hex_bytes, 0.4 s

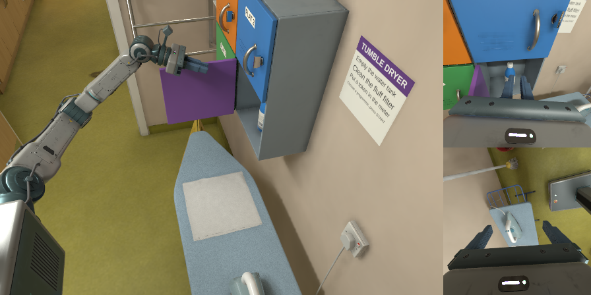R 1 767 -52, 20 95 25, -97 22 -6, 110. L -53 597 912, 95 32 -1, -2 2 -100, 14. Camera 2043, 1 74 68, 100 -1 0

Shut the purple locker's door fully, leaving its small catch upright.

7FA8067FC8008008010007063DE6165287618F6E04
